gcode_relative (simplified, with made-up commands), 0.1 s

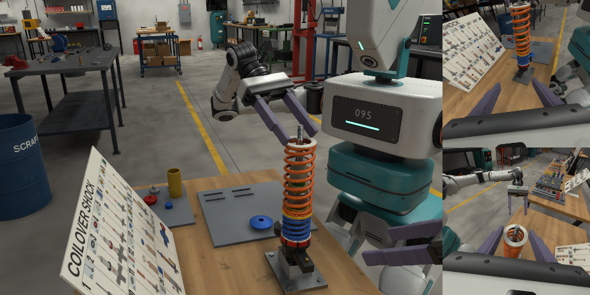R 427 21 1093, 5 81 -58, 100 -7 0, 70. L 450 256 947, 8 -82 -57, -99 -10 0, 88. Base. Camera 984 513 1357, -54 -76 -37, -81 59 -4

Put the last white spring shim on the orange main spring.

T1 G91 G1 X0.0 Y0.0 Z0.0 A0.0 B0.0 C0.0 S85.2
